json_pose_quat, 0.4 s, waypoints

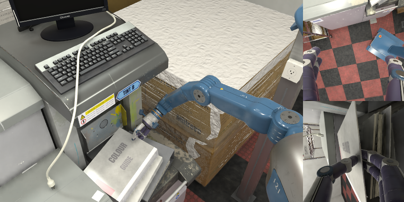R 608 -519 836, 70 51 -49, -31 -40 -86, 0, tips 0 1 141, 12 16 145, -12 15 145. L 530 246 1358, 18 -17 -97, -87 -48 -7, 126, tips 0 75 145, 12 -74 147, -12 -74 147. Camera 540 389 1938, -1 -73 -69, -100 3 -1
{"right": {"position": [0.608, -0.519, 0.836], "rotation": [0.434, -0.794, 0.337, -0.259], "gripper": 0.000, "thumb": [0.000, 0.001, 0.141], "index": [0.012, 0.016, 0.145], "middle": [-0.012, 0.015, 0.145]}, "left": {"position": [0.530, 0.246, 1.358], "rotation": [0.029, 0.853, -0.508, 0.120], "gripper": 0.126, "thumb": [0.000, 0.075, 0.145], "index": [0.012, -0.074, 0.147], "middle": [-0.012, -0.074, 0.147]}}

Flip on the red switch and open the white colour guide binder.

{"right": {"position": [0.608, -0.519, 0.835], "rotation": [0.438, -0.793, 0.335, -0.261], "thumb": [0.000, 0.009, 0.136], "index": [0.012, 0.004, 0.141], "middle": [-0.012, 0.004, 0.141]}, "left": {"rotation": [0.029, 0.853, -0.507, 0.120]}}
